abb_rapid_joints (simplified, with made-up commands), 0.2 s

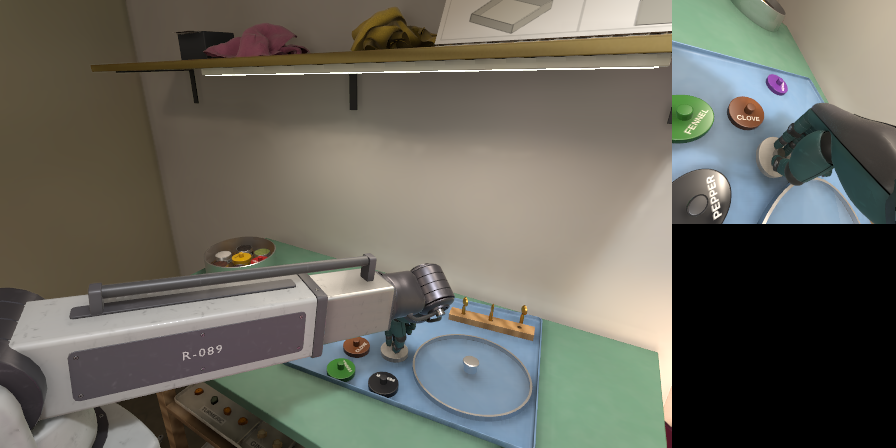R joints 45 82 98 37 -74 -83, 542 -338 31, 0 0 -100, 87 50 0, 7, tips 16 37 122, 23 60 122, 6 59 123, -8 30 74, -17 31 65. Torso joints 654. Base. Camera -137 -440 586, 88 29 -38, 31 -95 -3
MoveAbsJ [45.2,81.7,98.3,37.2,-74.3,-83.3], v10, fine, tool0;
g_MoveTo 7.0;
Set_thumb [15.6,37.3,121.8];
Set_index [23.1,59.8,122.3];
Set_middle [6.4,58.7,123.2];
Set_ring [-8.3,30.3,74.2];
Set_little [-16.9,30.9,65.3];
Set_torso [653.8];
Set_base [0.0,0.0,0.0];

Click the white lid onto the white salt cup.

g_MoveTo 0.0;
Set_thumb [15.7,46.5,118.3];
Set_index [23.2,56.4,121.4];
Set_middle [5.4,51.8,120.1];
Set_ring [-8.3,29.5,71.1];
Set_little [-15.9,30.4,61.3];
